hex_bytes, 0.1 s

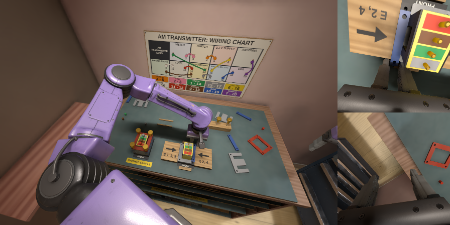R 622 501 238, 0 100 0, -81 0 58, 69. L 134 621 349, 0 100 0, -98 0 19, 22. Base. Head 36 48. Camera 663, 0 74 67, 100 0 0

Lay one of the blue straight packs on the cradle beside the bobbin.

8008008008008008004387F0801801800800800AD8800800800800800
